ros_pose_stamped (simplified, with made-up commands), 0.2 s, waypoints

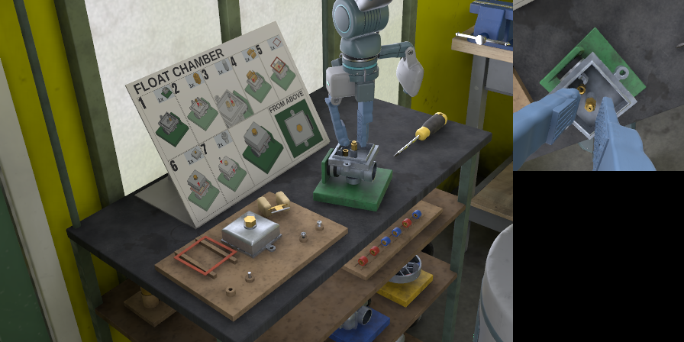R 501 -266 120, 0 0 -100, -76 -65 0, 21. Base. Camera 19 759 745, 50 -69 -52, -83 -55 -7
pose: {position: {x: 0.5006, y: -0.2660, z: 0.1201}, orientation: {x: 0.909, y: -0.416, z: -0.002, w: 0.001}}
gripper: {position: 0.0211}
base: {forward: 0.0000, left: 0.0000, turn_left: 0.000}

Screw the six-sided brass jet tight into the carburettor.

pose: {position: {x: 0.5014, y: -0.2653, z: 0.1190}, orientation: {x: 0.909, y: -0.418, z: -0.002, w: 0.002}}
